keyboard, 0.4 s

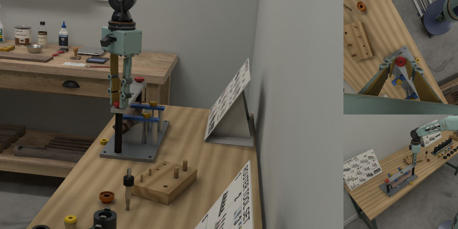R -147 498 1697, 0 100 0, -68 0 73, 38. Camera 1558, 2 30 95, 100 -6 0

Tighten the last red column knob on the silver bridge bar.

> e30 x38
